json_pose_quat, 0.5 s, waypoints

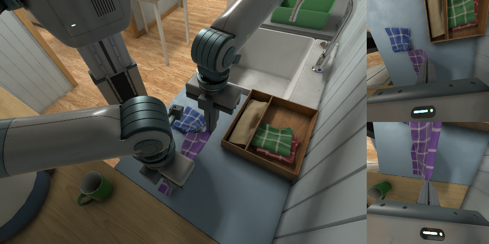R 630 -59 197, -1 0 -100, 92 39 0, 2. L 554 131 198, 0 0 -100, 92 39 0, 2. Base. Camera 802 -78 669, -54 25 -81, 55 83 -11
{"right": {"position": [0.630, -0.059, 0.197], "rotation": [0.003, -0.554, -0.833, 0.001], "gripper": 0.002}, "left": {"position": [0.554, 0.131, 0.198], "rotation": [0.001, 0.554, 0.833, -0.001], "gripper": 0.002}, "base": [0.000, 0.000, 0.000]}

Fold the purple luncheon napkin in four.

{"right": {"position": [0.644, -0.053, 0.180], "rotation": [0.000, -0.554, -0.833, -0.001], "gripper": 0.005}, "left": {"position": [0.568, 0.137, 0.182], "rotation": [0.003, 0.554, 0.832, 0.001], "gripper": 0.005}}
